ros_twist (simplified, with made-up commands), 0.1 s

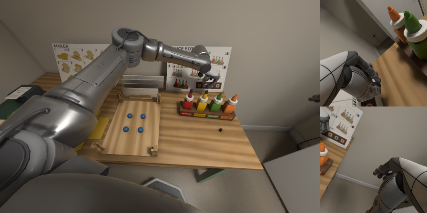R 538 -439 247, 0 0 -100, 100 0 0, 104, tips 9 -10 133, 25 112 135, 6 113 135, -11 113 131. L 757 -75 101, 19 6 -98, -32 95 0, 5, tips 17 -39 134, 27 -59 136, 6 -60 135, -11 -45 61. Base. Camera 130 24 534, 62 22 -75, 33 -94 0

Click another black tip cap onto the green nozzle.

right_twist: {linear: {x: 0.000, y: 0.000, z: 0.000}, angular: {x: 0.00, y: 0.00, z: 0.00}}
right_gripper: {position: 0.104}
right_thumb: {thumb_x: 0.000, thumb_y: 0.000, thumb_z: 0.000}
right_index: {index_x: 0.000, index_y: 0.000, index_z: 0.000}
right_middle: {middle_x: 0.000, middle_y: 0.000, middle_z: 0.000}
right_ring: {ring_x: 0.000, ring_y: 0.000, ring_z: 0.000}
left_twist: {linear: {x: -0.179, y: -0.088, z: 0.151}, angular: {x: -0.03, y: 0.06, z: 0.19}}
left_gripper: {position: 0.000}
left_thumb: {thumb_x: 0.000, thumb_y: 0.000, thumb_z: 0.000}
left_index: {index_x: 0.000, index_y: 0.000, index_z: 0.000}
left_middle: {middle_x: 0.000, middle_y: 0.000, middle_z: 0.000}
left_ring: {ring_x: 0.000, ring_y: 0.000, ring_z: 0.000}
cmd_vel: {linear: {x: 0.000, y: 0.000}, angular: {z: 0.00}}
